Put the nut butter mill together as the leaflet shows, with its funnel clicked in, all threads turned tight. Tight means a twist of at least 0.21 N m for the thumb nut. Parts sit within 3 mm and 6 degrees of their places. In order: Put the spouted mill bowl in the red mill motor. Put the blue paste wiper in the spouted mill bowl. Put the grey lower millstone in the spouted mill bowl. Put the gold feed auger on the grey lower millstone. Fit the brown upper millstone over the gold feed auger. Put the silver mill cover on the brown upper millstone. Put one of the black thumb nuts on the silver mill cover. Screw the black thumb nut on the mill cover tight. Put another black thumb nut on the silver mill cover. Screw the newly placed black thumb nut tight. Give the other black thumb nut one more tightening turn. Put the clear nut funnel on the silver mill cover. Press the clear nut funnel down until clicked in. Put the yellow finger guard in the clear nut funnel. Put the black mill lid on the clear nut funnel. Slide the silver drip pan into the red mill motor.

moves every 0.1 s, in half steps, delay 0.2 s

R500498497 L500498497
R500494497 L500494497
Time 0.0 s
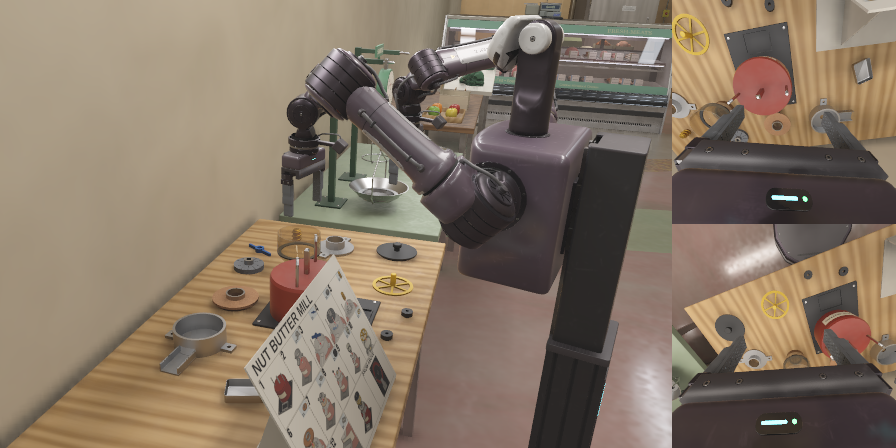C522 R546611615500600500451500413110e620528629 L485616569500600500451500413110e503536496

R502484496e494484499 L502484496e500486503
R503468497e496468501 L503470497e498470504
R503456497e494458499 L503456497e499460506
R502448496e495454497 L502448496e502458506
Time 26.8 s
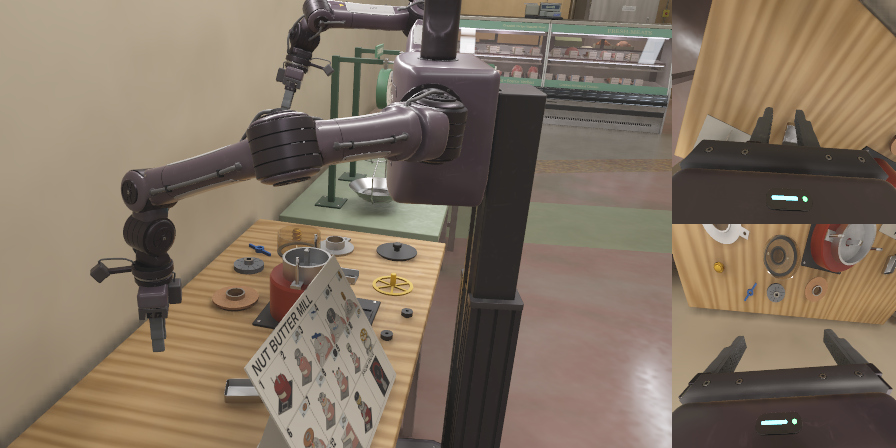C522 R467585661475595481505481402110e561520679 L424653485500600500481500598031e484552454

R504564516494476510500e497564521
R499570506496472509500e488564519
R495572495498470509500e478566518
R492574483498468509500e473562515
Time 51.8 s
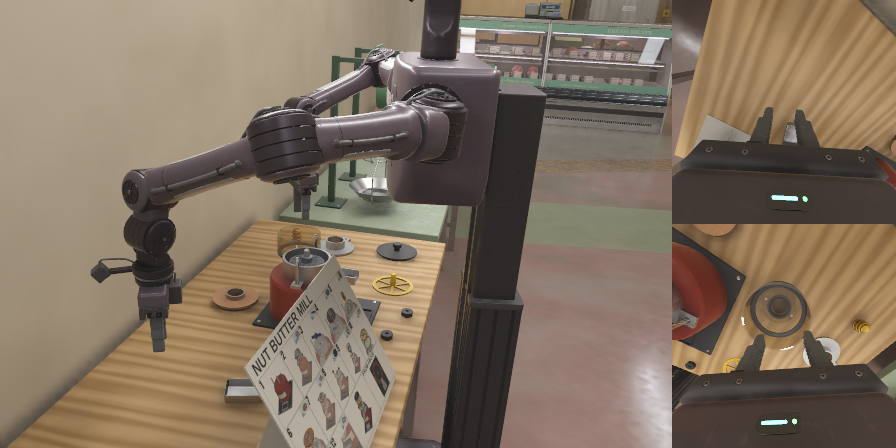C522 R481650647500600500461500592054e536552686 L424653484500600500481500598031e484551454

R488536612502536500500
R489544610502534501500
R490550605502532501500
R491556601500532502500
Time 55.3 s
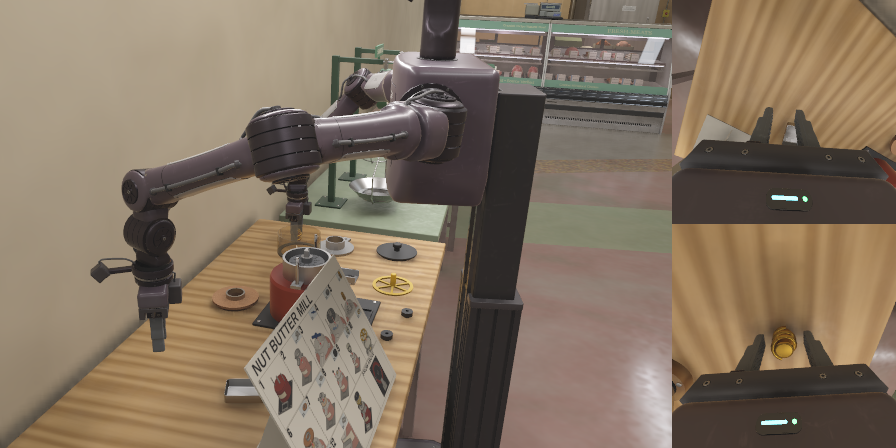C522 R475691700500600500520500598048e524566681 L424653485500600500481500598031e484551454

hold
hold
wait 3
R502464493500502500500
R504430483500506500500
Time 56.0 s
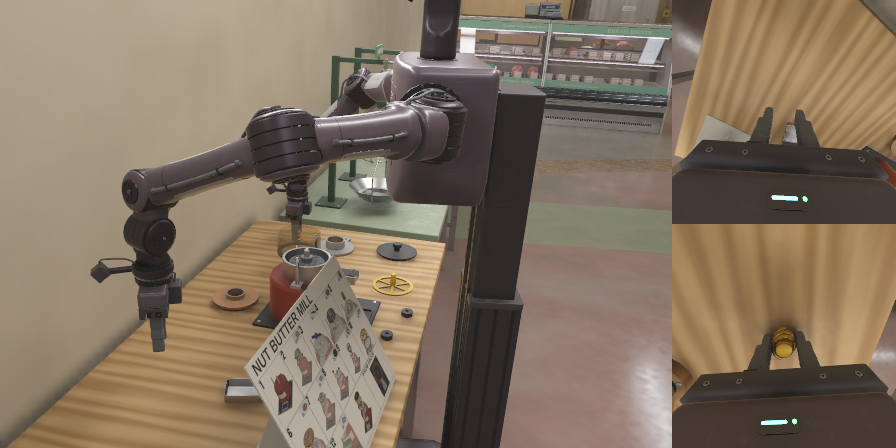C522 R475691701500600500520500598032e524566681 L424653485500600500481500598031e484551454

R508412455500516500500
R511410427500524500500
R511412411500530500500
R512418405500532500500
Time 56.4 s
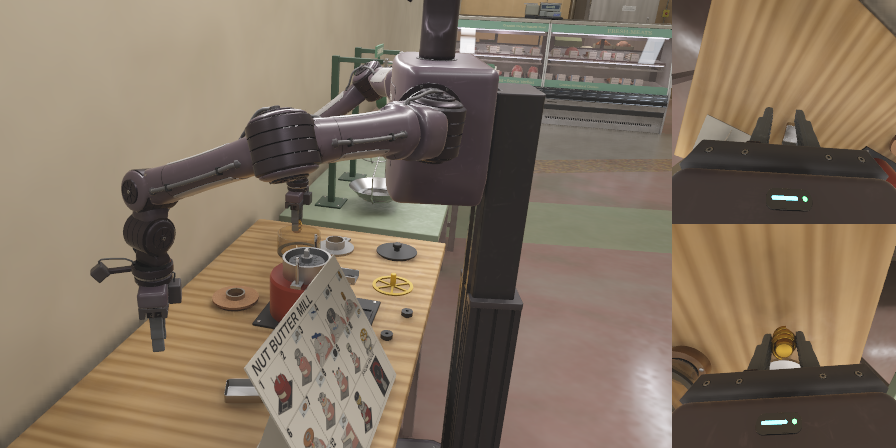C522 R475679696500600500526500597032e532560684 L424653485500600500481500598031e484551454

R511426401500534500500
R510432397500536498500
R513442392500538498500
R513450386498540500500
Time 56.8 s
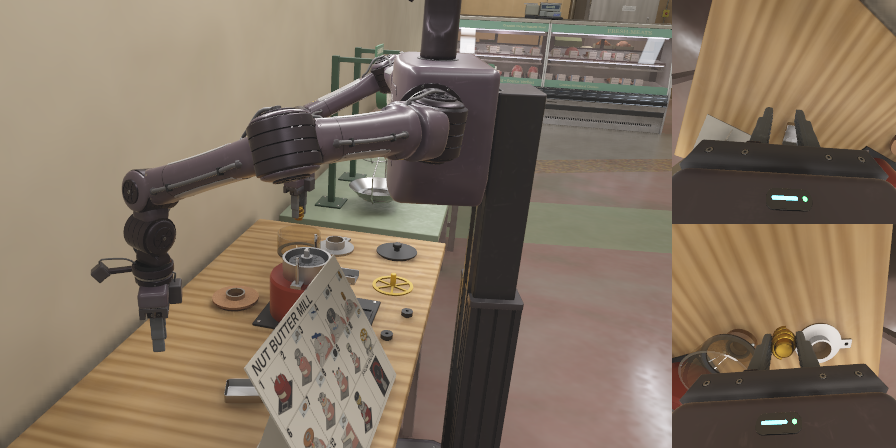C522 R478661676499600501548500588032e543556687 L424653485500600500481500598031e484551454

R515458383498540500500e462492497
R514464381500542498500e441490494
R513466382500542498500e429492486
R514468381500542500500e419494479
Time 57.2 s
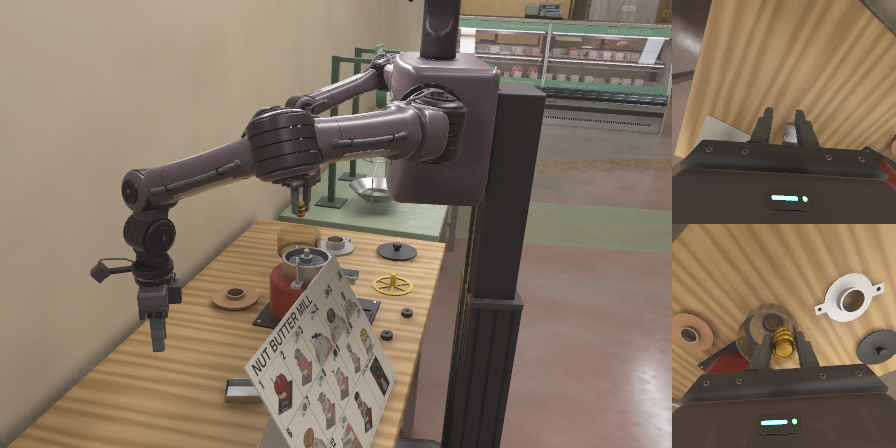C522 R480650651499600500572500570032e540555686 L424653485500600500481500598031e484551454

R516470379498542500500e408486469 Le497500505
R516472379498542500500e397464455
R514476381500544500500e386460437
R514480379500544500500e384464419
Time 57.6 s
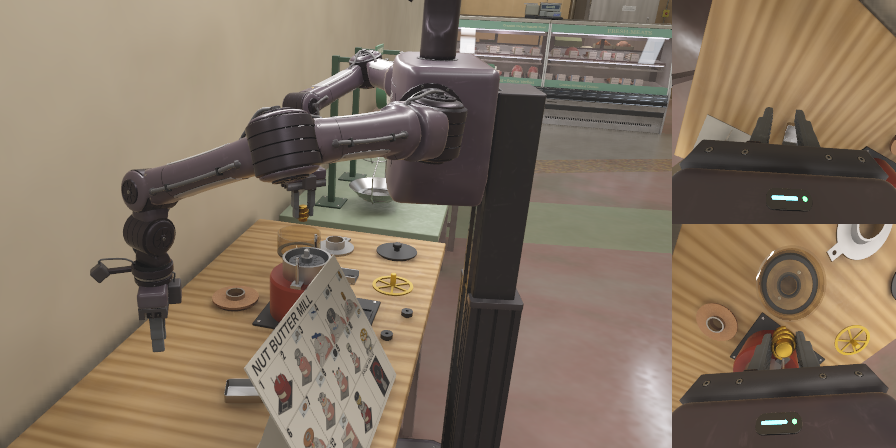C522 R483643625500600501590500544032e523552682 L424653485500600500481500598031e484551454

R516488381500544498500e391470407
R514494390498540499500e409486407
R512508421498528500500e440506430
R508518457498516500500
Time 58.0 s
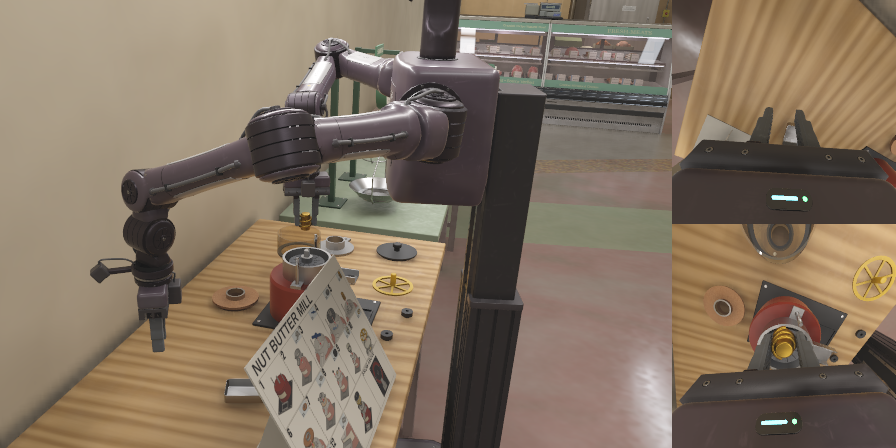C522 R485639602500600501599500517032e498544665 L424653484500600500481500598031e484551454

R504520485498508500500
R502516500
R503508503
hold
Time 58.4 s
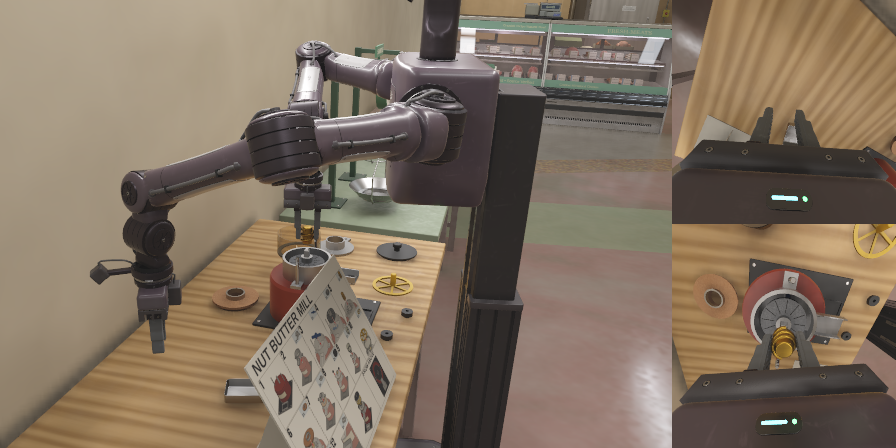C522 R487642586500600500600500498032e489546654 L424653484500600500481500598031e484551454

R502498500
hold
hold
hold
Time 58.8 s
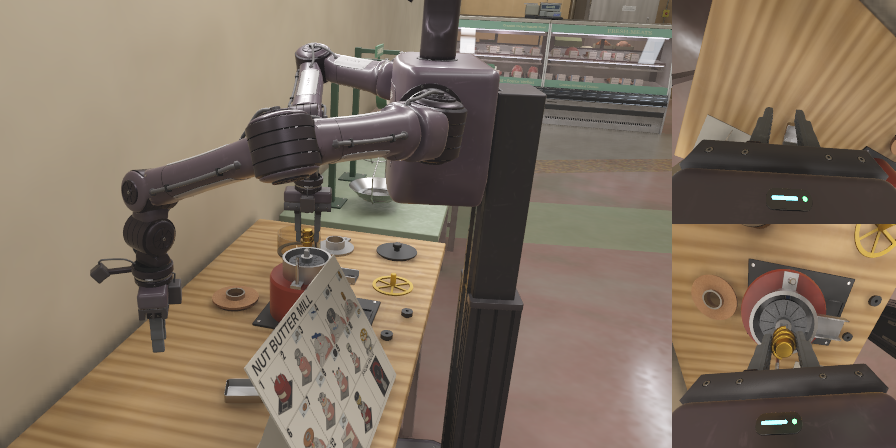C522 R487644587500600500600500498032e489547654 L424653484500600500481500598031e484551454

R503498503
hold
R503498503
hold
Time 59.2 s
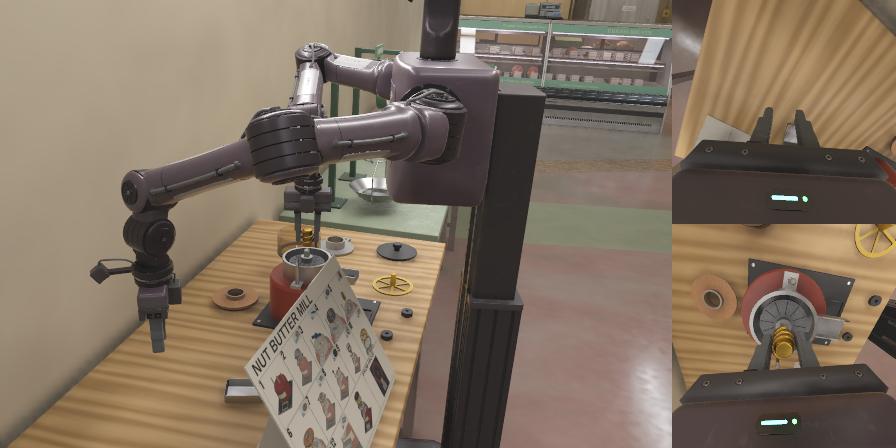C522 R487644587500600500600500498032e489547654 L424653484500600500481500598031e484551454

hold
hold
R502506501
R502512500500502502500
R502516500
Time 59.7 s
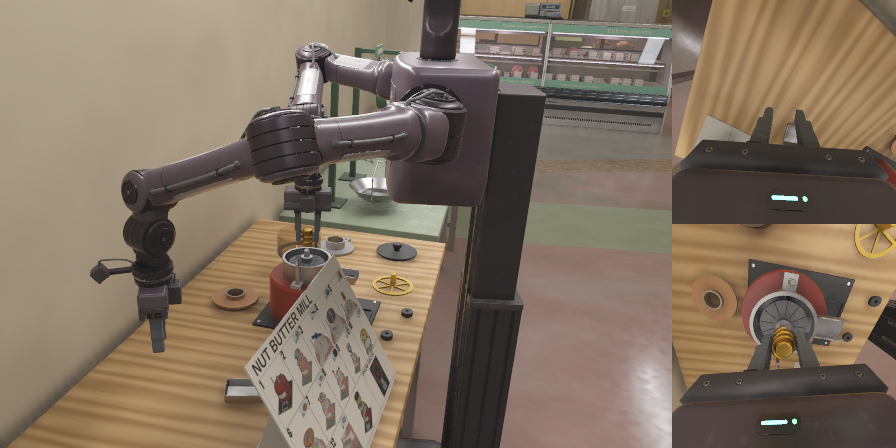C522 R487644587500600500600500498032e489547655 L424653484500600500481500598031e484551454

R502516501
R502516501
R502514501
R502514501500500500500
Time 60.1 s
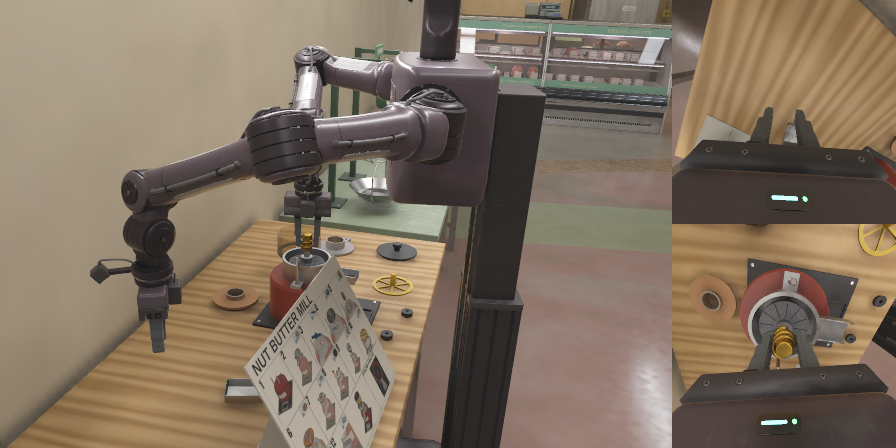C522 R487647587499600500600501497032e489549654 L424653484500600500481500598031e484551454

R502514501
R502508501
hold
hold
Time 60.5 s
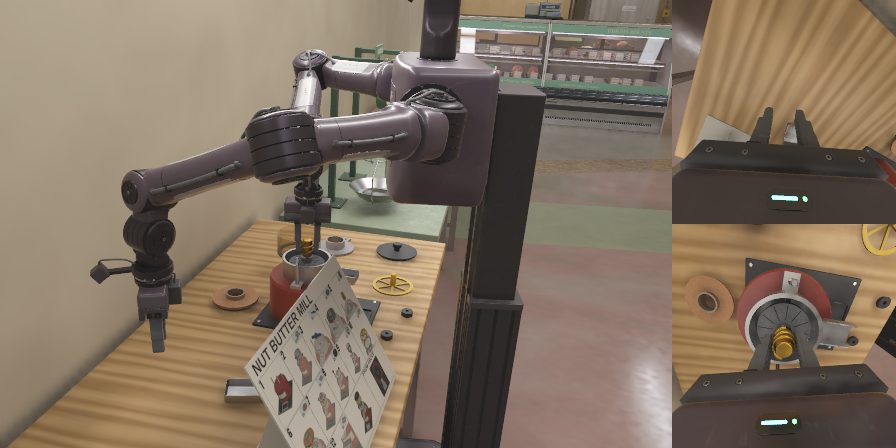C522 R487651587500600501600500497032e488551653 L424653484500600500481500598031e484551454

R502500501500500500522
hold
hold
hold
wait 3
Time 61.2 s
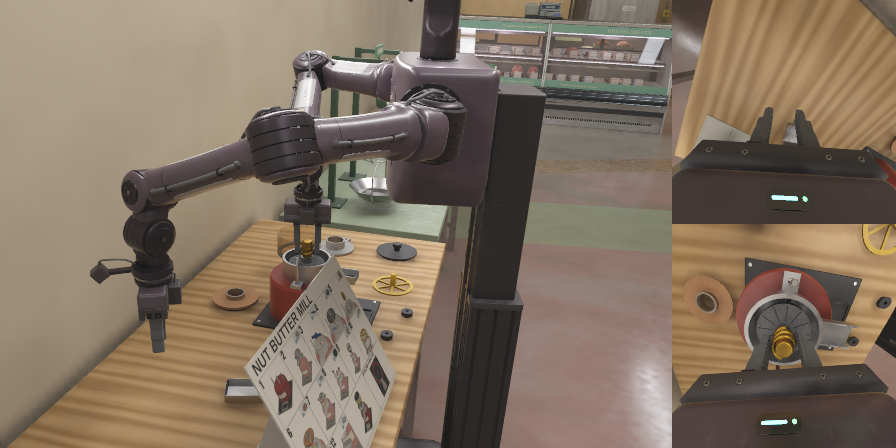C522 R487651587500600501600500497036e488552653 L424653484500600500481500598031e484551454

hold
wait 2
R500466502500500500516
R493436504e509456510
R461436509500506500500e511450510
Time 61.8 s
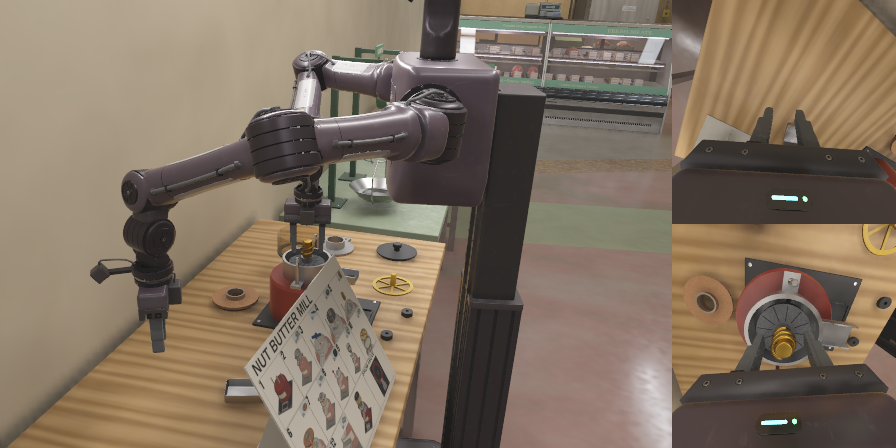C522 R487651587500600501600500497054e488552653 L424653484500600500481500598031e484551454

R426456518500512500500e511450503
R403490524500514500500e503472497
R396522527500514500500e494502491
R405556525500514500500
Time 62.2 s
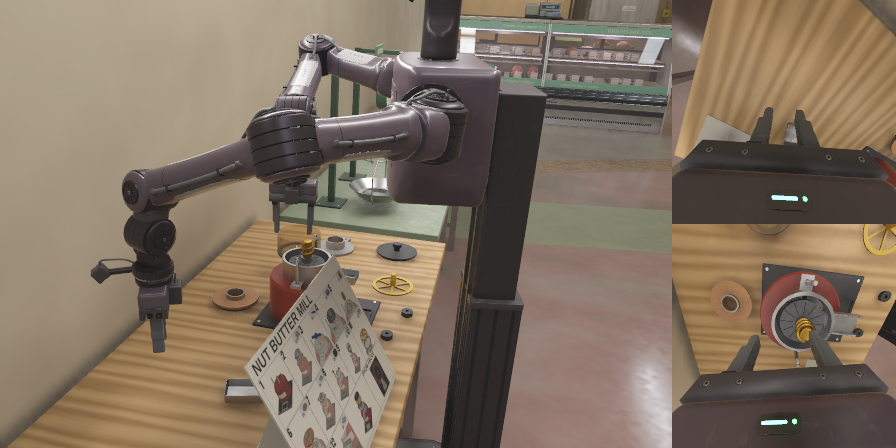C522 R475639589500600501600500492070e490541655 L424653484500600500481500598031e484551454

R419580522500512500500e479554480
R430592519500510502500
R438598517500510502500
R444600516499508502500
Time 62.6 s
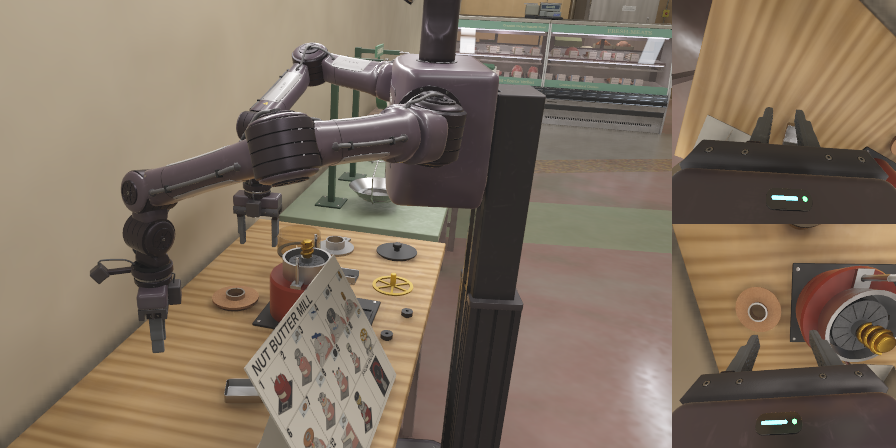C522 R455653594501600500598499482070e488547652 L424653484500600500481500598031e484551454

R450602514499508502500
R465586510e486554458
R483566506500502502500e489538462
R496536501e494524477
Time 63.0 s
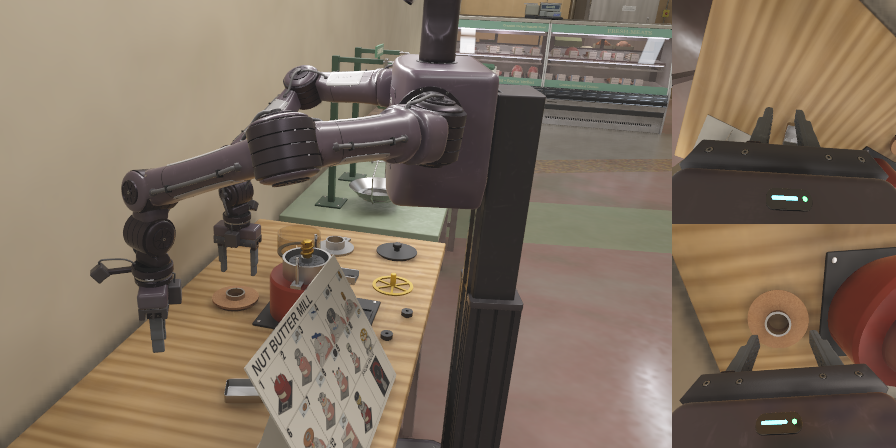C522 R442674598501600500597500475070e483560644 L424653484500600500481500598031e484552453

R502512500
hold
hold
R502516501
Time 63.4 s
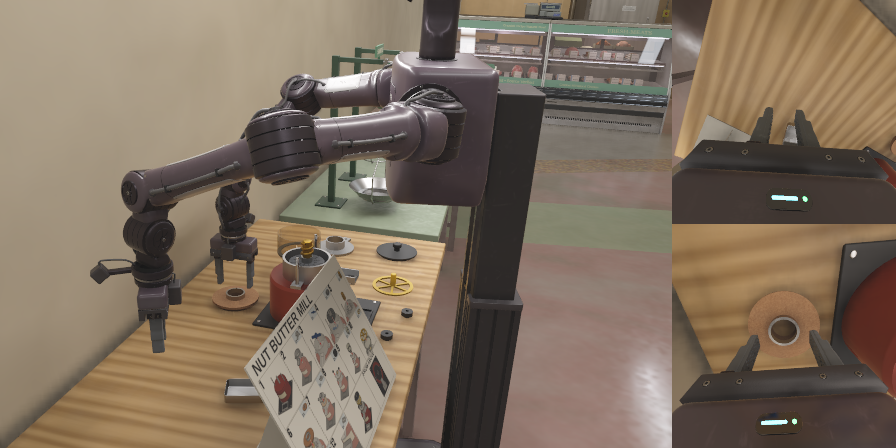C522 R441681598500600500597500475070e482565640 L424653484500600500481500598031e484551454

R502534501
R502536501
R502528501500502500500
R504516501
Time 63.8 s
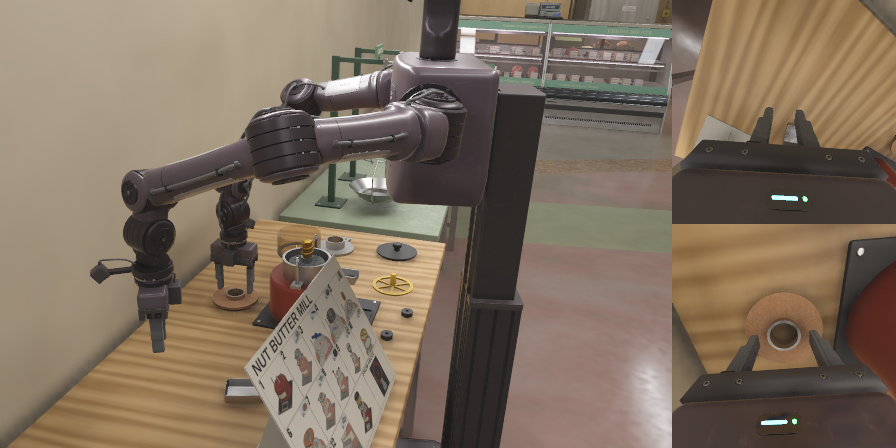C522 R441686598500600500597500475070e482568639 L424653484500600500481500598031e484551454

hold
hold
hold
R500498502500500500460
R500498502500500500460
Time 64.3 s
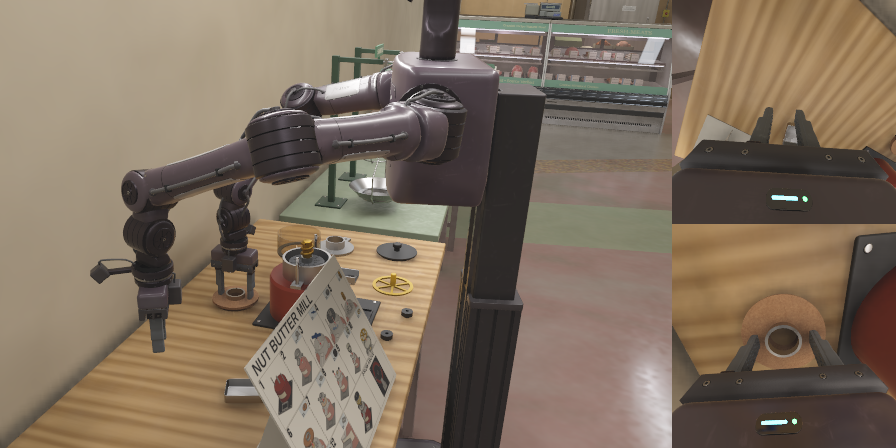C522 R441689598500600500597500474070e482571637 L424653484500600500481500598031e484551454

R502498501500500500460
hold
R502498501500500500460
R502498501498500500460
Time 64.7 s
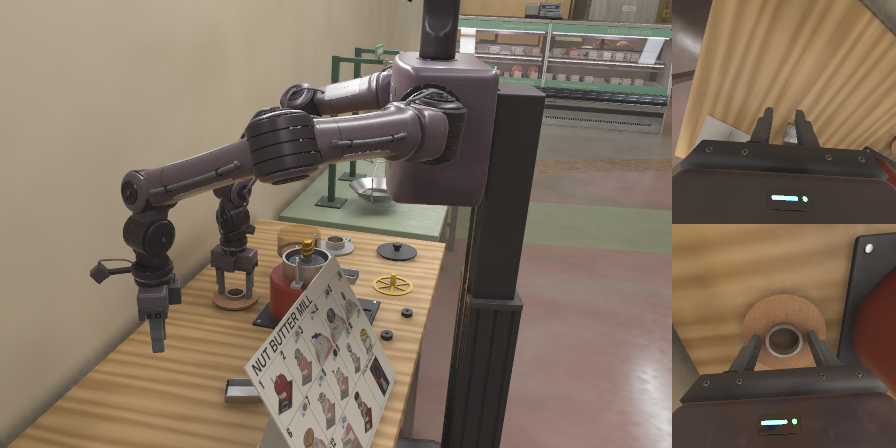C522 R441689598500600500597500474066e482571637 L424653484500600500481500598031e484551454

R502498501498500500490
R502498501500500500490
R502498501500500500490
hold
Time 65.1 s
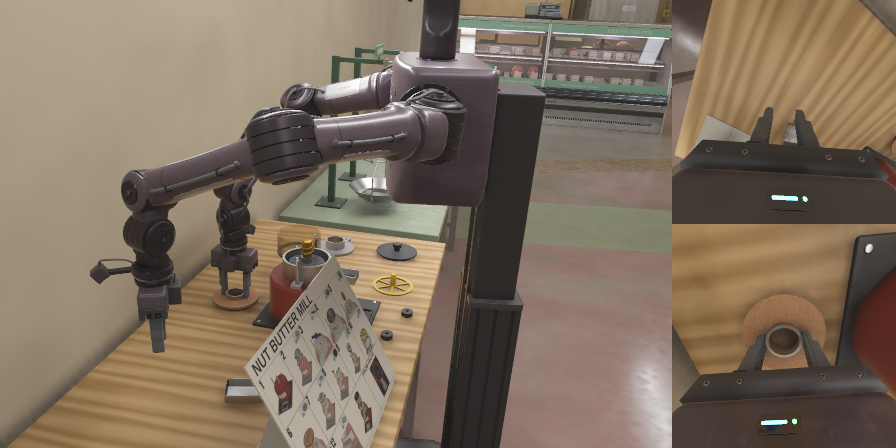C522 R441689598500600500597500474050e482571638 L424653484500600500481500598031e484551454

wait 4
R504468501
R506434501500498500500
R510404498500494500500e500442527
R517388496500492500500e503430528
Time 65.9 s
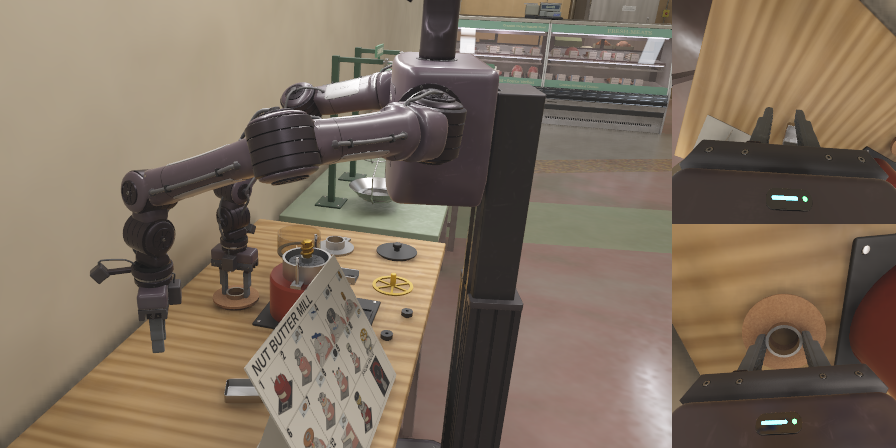C522 R441687598500600500597500474050e483569639 L424653484500600500481500598031e484551454

R525384494500490500500e509430531 Le494502508
R533386492500486500500e514434532
R547394491500478500500e517442527
R561400487500472498500e521444528
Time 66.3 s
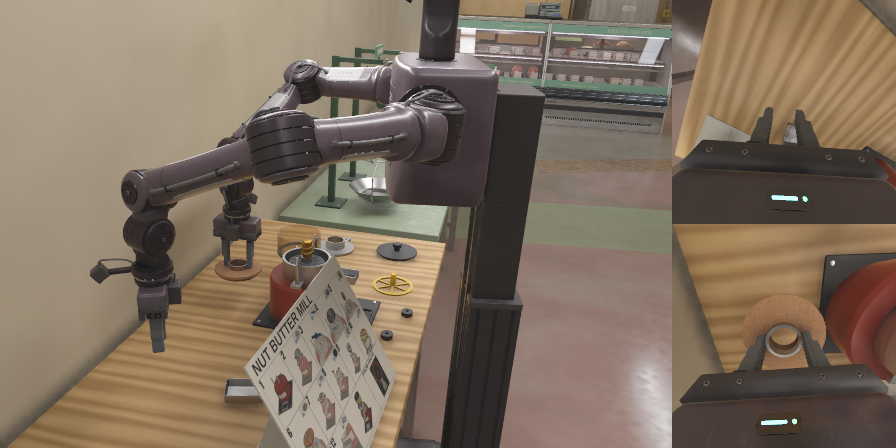C522 R444664597500600500598500480050e484555646 L424653484500600500481500598031e484551453

R572410485500468498500e523448525
R580418483500462500500
R593438477500456500500
R605458475500452500500
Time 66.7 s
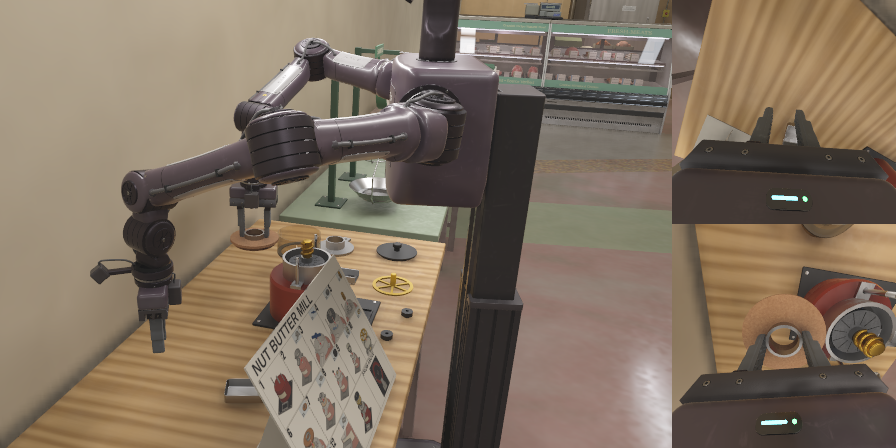C522 R456643594500600500600500500050e489542653 L424653484500600500481500598031e484551454

R607472474500450498500e504484501
R598484478500454498500e500482492
R566502484500468500500e493496489
R533516492500486500500e490514492
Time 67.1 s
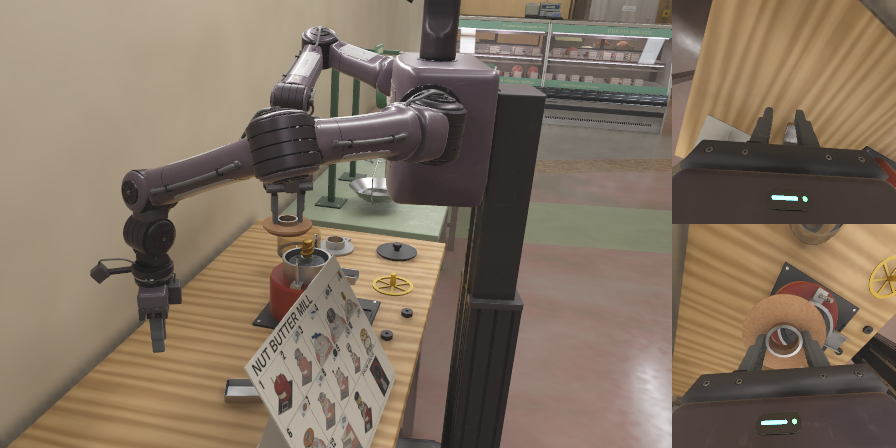C522 R478633589500600500594500535050e492536656 L424653484500600500481500598031e484551454

R514520497500496498500e492512492
R504516501
R502506501
hold
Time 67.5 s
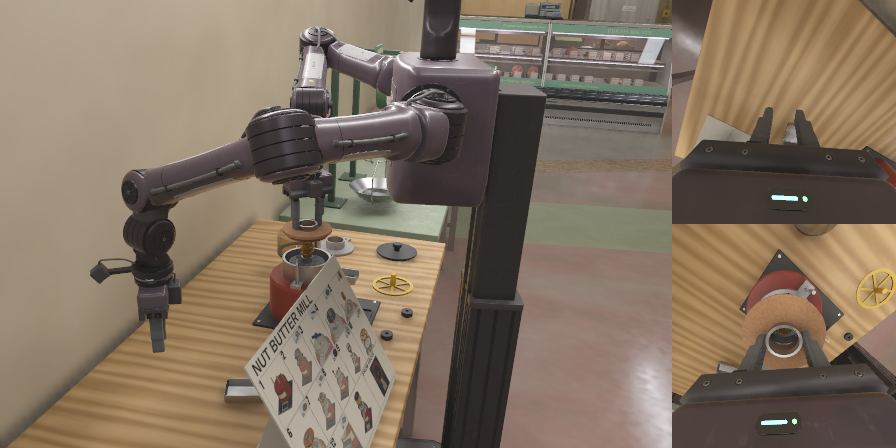C522 R487635587500600500588500548050e491537654 L424653484500600500481500598031e484551454

hold
hold
R502504501
R502510501
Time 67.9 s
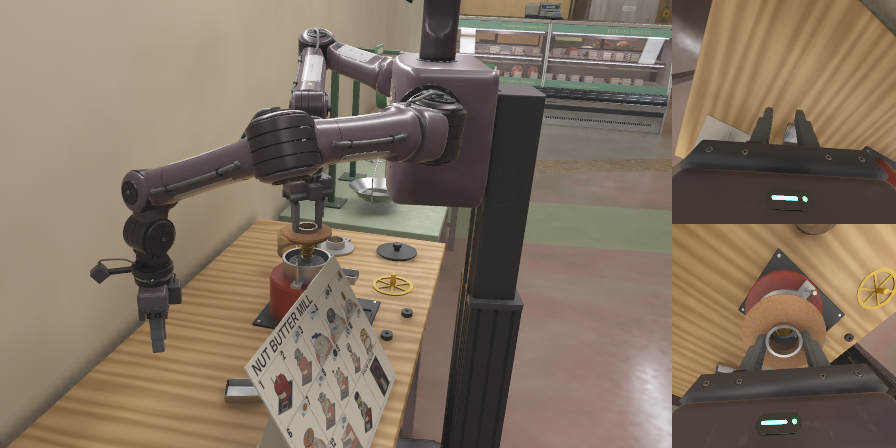C522 R487637587500600500587500548050e491538654 L424653484500600500481500598031e484551454

R502512501
R502510501
R502510501
R502510500
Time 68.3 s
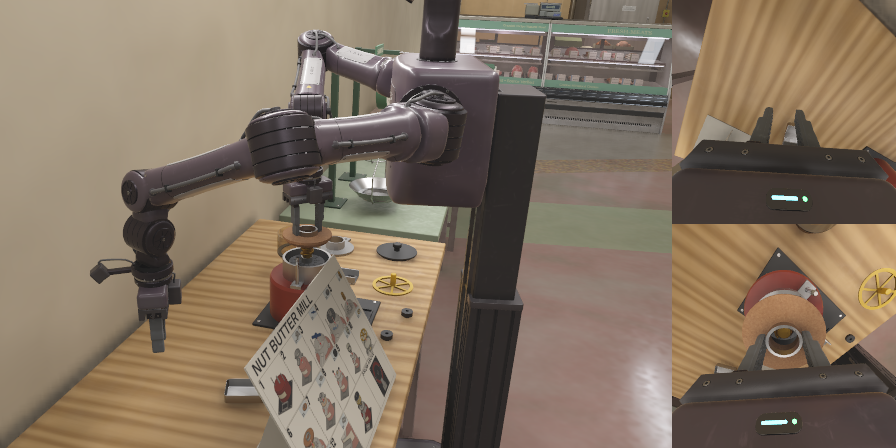C522 R487639587500600500587500548050e490539653 L424653484500600500481500598031e484551454

R502504500
hold
hold
R502514501
